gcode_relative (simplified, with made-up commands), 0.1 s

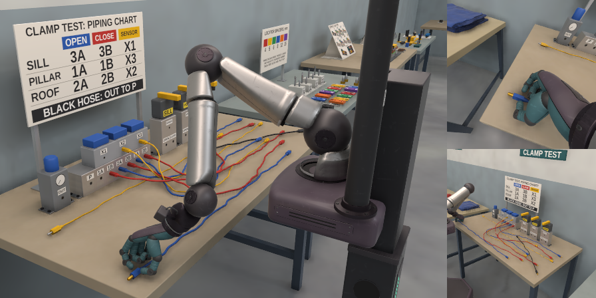R 378 364 3, 1 42 -91, 100 -2 0, 12, tips 17 28 106, 17 66 108, 6 44 74, -10 41 66, -21 39 59. Base. Camera -227 1044 671, 45 -81 -37, -87 -49 2

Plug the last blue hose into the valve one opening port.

G91 G1 X-0.2 Y0.4 Z-1.3 A0.0 B0.0 C0.0 S12.2
